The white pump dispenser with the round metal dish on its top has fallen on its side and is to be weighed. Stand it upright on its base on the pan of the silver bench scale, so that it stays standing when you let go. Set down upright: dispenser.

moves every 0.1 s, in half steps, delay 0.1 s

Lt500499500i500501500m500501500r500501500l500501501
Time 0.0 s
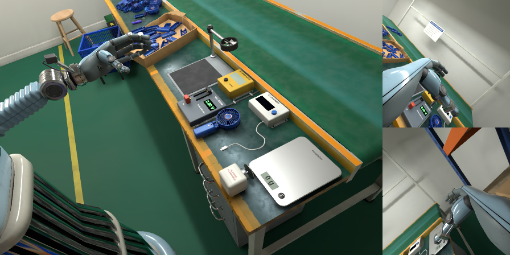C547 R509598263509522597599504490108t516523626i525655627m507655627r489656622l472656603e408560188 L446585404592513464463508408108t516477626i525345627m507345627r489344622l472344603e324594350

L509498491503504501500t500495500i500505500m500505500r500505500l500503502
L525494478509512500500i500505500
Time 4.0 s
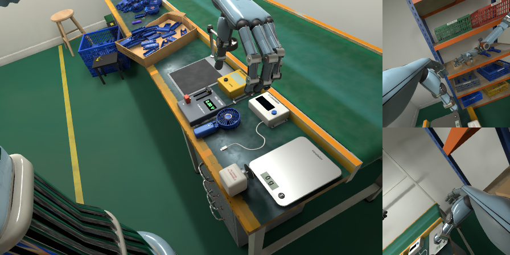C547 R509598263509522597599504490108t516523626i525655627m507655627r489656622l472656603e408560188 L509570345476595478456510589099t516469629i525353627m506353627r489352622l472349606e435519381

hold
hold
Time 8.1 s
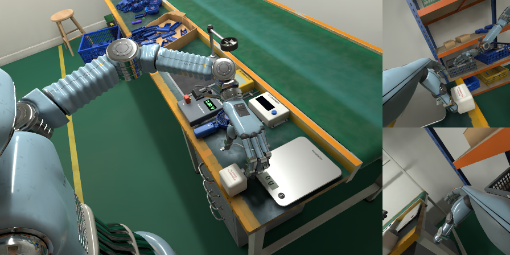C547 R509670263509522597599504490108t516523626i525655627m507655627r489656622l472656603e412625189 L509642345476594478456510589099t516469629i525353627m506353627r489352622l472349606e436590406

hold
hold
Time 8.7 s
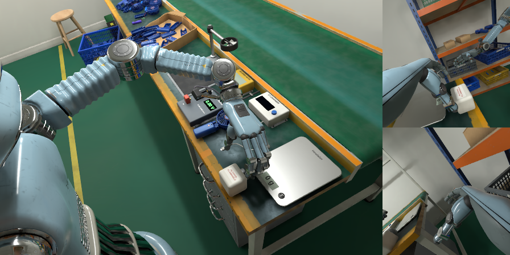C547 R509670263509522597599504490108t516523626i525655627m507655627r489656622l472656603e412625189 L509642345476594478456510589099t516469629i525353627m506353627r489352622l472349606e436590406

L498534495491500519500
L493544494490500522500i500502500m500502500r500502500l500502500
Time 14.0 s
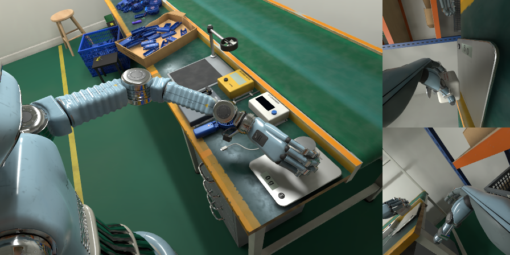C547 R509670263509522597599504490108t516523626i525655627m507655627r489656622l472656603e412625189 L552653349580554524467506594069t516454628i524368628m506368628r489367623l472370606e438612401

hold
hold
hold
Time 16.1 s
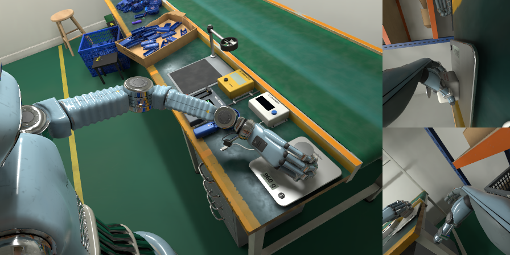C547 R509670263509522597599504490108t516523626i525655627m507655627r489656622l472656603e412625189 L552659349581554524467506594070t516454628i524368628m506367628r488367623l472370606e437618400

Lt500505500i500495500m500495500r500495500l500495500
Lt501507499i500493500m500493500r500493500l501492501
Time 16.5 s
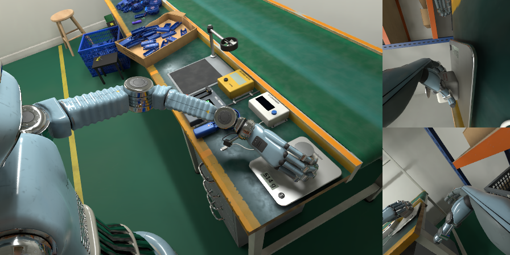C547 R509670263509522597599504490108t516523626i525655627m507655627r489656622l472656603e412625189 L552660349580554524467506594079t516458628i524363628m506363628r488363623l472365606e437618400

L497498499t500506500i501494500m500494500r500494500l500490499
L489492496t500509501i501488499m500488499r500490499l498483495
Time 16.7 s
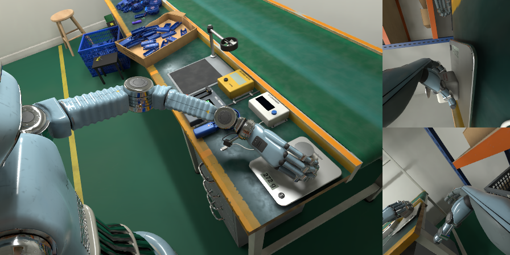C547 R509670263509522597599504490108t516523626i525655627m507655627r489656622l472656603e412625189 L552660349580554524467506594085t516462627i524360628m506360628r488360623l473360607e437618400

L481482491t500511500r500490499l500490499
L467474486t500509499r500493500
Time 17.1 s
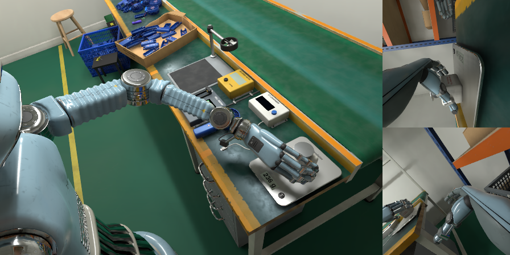C547 R509670263509522597599504490108t516523626i525655627m507655627r489656622l472656603e412625189 L548656347581554525467506594108t516473627i525349627m506349627r488348622l472346605e436611403

L445444476
L446438478t500500499
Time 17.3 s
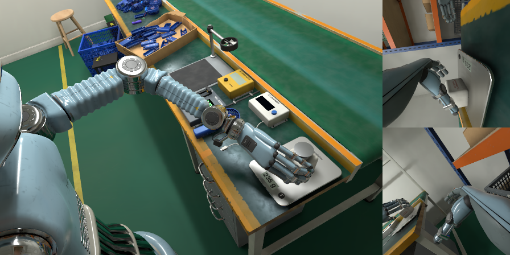C547 R509670263509522597599504490108t516523626i525655627m507655627r489656622l472656603e412625189 L543651345581554525467506594108t516474627i525349627m506348627r488347623l473347605e436600406

L452438480
L464446483
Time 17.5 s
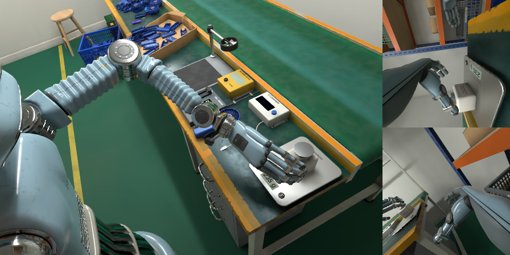C547 R509670263509522597599504490108t516523626i525655627m507655627r489656622l472656603e412625189 L537645342581554525467506594108t516475627i525349627m506348627r488347623l473347605e435588407

L476460486
L488478492
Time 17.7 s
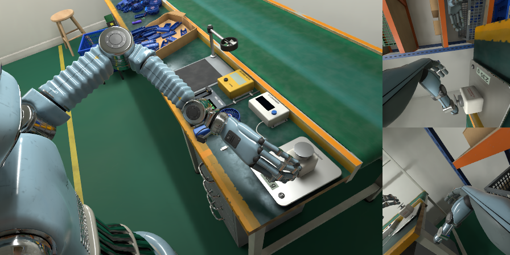C547 R509670263509522597599504490108t516523626i525655627m507655627r489656622l472656603e412625189 L533640341581554525467506594108t516474626i525349627m506348627r488347623l473347605e434579407

hold
hold
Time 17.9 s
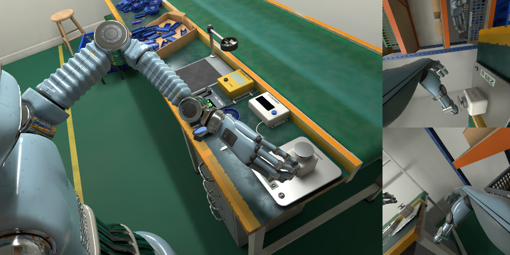C547 R509670263509522597599504490108t516523626i525655627m507655627r489656622l472656603e412625189 L531636340580554525467506594108t516474626i525349627m506348627r488347623l473347605e433576407

L500500500
hold
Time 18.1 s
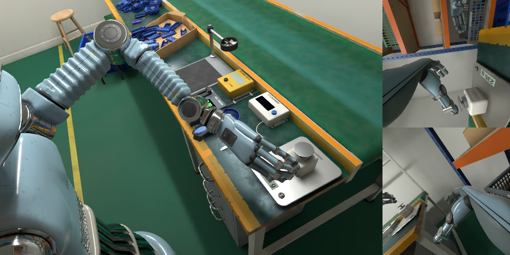C547 R509670263509522597599504490108t516523626i525655627m507655627r489656622l472656603e412625189 L531636340580554525467506594108t516474626i525349627m506348627r488347623l473347605e433576407

hold
hold
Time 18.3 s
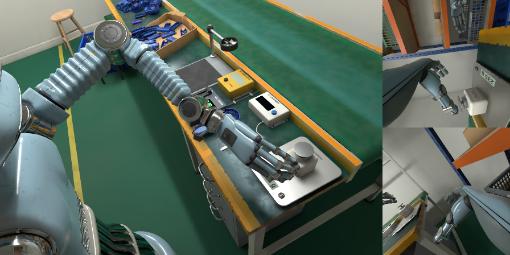C547 R509670263509522597599504490108t516523626i525655627m507655627r489656622l472656603e412625189 L531636340580554525467506594108t516474626i525349627m506348627r488347623l473347605e433576407

hold
hold
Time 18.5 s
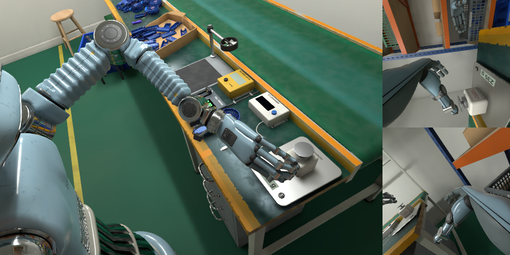C547 R509670263509522597599504490108t516523626i525655627m507655627r489656622l472656603e412625189 L531636340580554524467506594108t516474626i525349627m506348627r488347623l473347605e433576407

hold
hold
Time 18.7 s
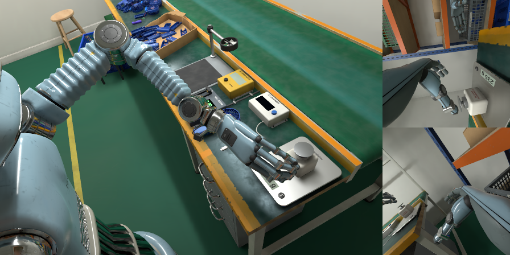C547 R509670263509522597599504490108t516523626i525655627m507655627r489656622l472656603e412625189 L531636340580554524467506594108t516474626i525349627m506348627r488347623l473347605e433576407

done
